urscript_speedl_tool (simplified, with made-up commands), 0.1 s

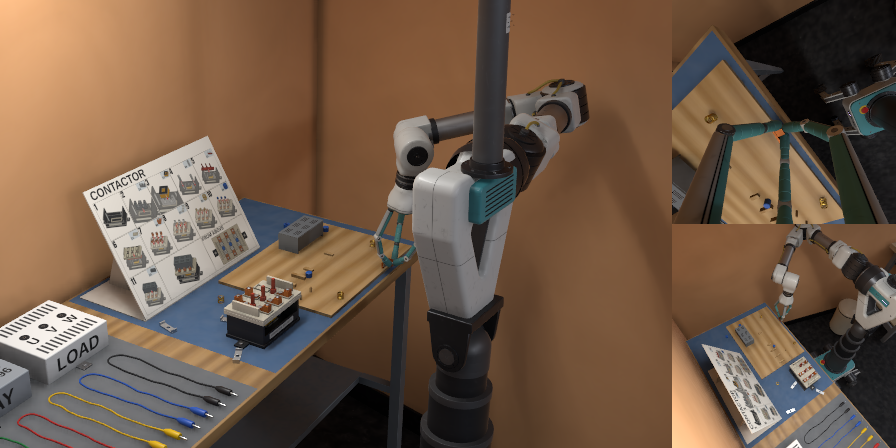R 156 1037 2031, -10 99 7, -10 6 -99, 5, tips 0 -10 199, 3 2 197, -10 8 199. Base. Camera 1886, 1 42 91, 100 -2 0

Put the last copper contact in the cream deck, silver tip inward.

speedl(in_tool([-0.076, 0.075, -0.047, -0.72, 0.85, 0.27]), a=5)
rq_move(255)
set_thumb([0.000, 0.000, 0.000])
set_index([0.000, 0.000, 0.000])
set_middle([0.000, 0.000, 0.000])
set_base([0.000, 0.000, 0.00])
